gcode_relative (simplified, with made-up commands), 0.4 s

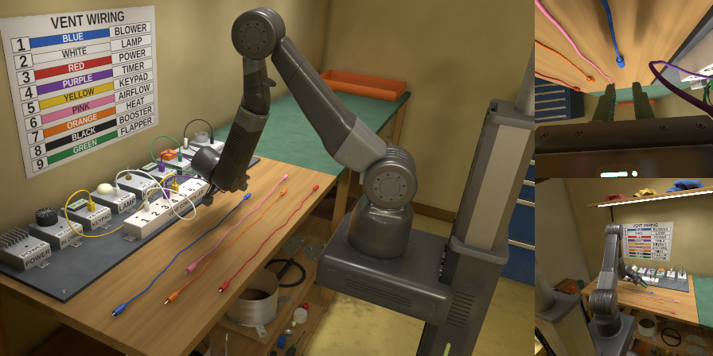R 503 -116 71, 0 -80 -60, 100 -4 4, 23. Base. Camera -54 988 695, 35 -83 -43, -90 -42 7

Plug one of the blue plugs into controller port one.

G91 G1 X-1.5 Y2.4 Z-9.2 A-1.6 B2.0 C1.9 S22.5
